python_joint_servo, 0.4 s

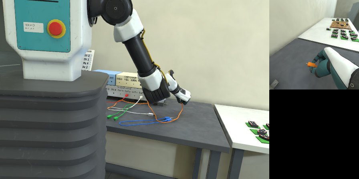R joints 13 29 69 -19 -56 121, 501 -584 72, 60 -12 -79, -18 -98 1, 4, tips 15 33 124, 16 59 125, 7 45 64, -10 41 57, -22 41 52. Torso joints 417. Base. Camera -620 -225 395, 97 -5 -23, -4 -100 6
arm.servo_j([0.220, 0.511, 1.198, -0.324, -0.980, 2.110])
arm.gripper.move(0.004)
arm.move_thumb(0.015, 0.033, 0.124)
arm.move_index(0.016, 0.059, 0.125)
arm.move_middle(0.007, 0.045, 0.064)
arm.move_ring(-0.010, 0.041, 0.057)
arm.move_little(-0.022, 0.041, 0.052)
torso.move(0.417)
base.move(0.000, 0.000, 0.000)

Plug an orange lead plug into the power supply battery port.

arm.servo_j([0.135, 0.597, 1.596, -0.257, -1.432, 2.174])
arm.gripper.move(0.000)
arm.move_thumb(0.018, 0.059, 0.114)
arm.move_index(0.020, 0.035, 0.114)
arm.move_middle(0.007, 0.045, 0.063)
arm.move_ring(-0.010, 0.042, 0.056)
arm.move_little(-0.021, 0.041, 0.052)
